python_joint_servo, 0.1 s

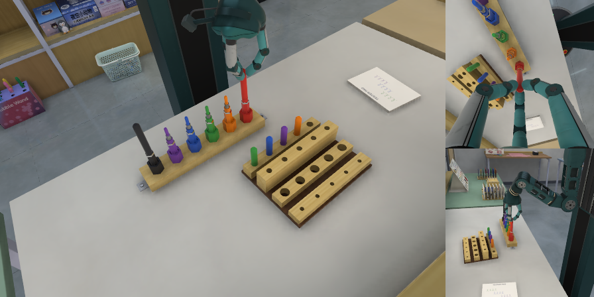R joints 10 -10 133 -30 -94 -139, 326 -100 171, 0 0 -100, -48 88 0, 9, tips 0 -12 151, 11 7 151, -11 6 151. Torso joints 817. Camera 746 -411 546, -56 31 -77, 59 80 -11
arm.servo_j([0.183, -0.172, 2.315, -0.518, -1.642, -2.428])
arm.gripper.move(0.009)
arm.move_thumb(0.000, -0.012, 0.151)
arm.move_index(0.011, 0.007, 0.151)
arm.move_middle(-0.011, 0.006, 0.151)
torso.move(0.817)

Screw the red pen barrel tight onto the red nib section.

arm.servo_j([0.126, -0.090, 2.240, -0.717, -1.878, -2.112])
arm.gripper.move(0.000)
arm.move_thumb(0.000, -0.002, 0.146)
arm.move_index(-0.002, -0.001, 0.143)
arm.move_middle(0.003, -0.002, 0.143)
